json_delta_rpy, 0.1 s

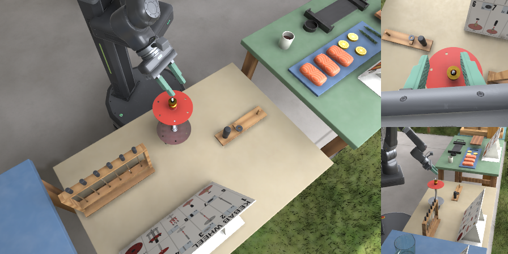R 398 -388 353, 65 -15 -74, -22 -98 0, 46. Base. Camera 587 -812 1000, -13 43 -89, 93 36 3

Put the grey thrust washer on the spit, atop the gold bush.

{"arm": {"position": {"x": 11.3, "y": 12.6, "z": -5.4}, "rotation": {"roll": 0.0, "pitch": 0.0, "yaw": 0.7}}}
